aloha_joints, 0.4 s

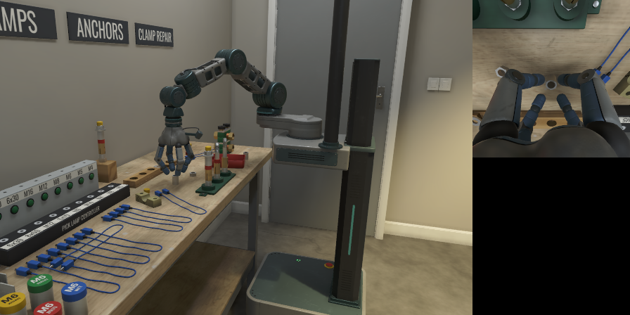R joints 7 -68 51 70 0 59 15, 463 408 57, 0 0 -100, 70 72 0, 40, tips 0 -30 158, 30 0 157, 0 29 157, -29 0 157. Torso joints 587. Base. Camera -161 1585 452, 30 -92 -26, -95 -32 1
[0.123, -1.187, 0.893, 1.219, 0.002, 1.030, 0.260, 0.25, 0.000, -0.030, 0.158, 0.030, 0.000, 0.157, 0.000, 0.029, 0.157, -0.029, 0.000, 0.157, 0.587, 0.000, 0.000, 0.000]

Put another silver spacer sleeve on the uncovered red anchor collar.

[0.122, -1.185, 0.941, 1.230, 0.002, 0.972, 0.251, 0.25, 0.000, -0.031, 0.158, 0.029, 0.000, 0.157, 0.000, 0.029, 0.157, -0.029, 0.000, 0.157, 0.587, 0.000, 0.000, 0.000]
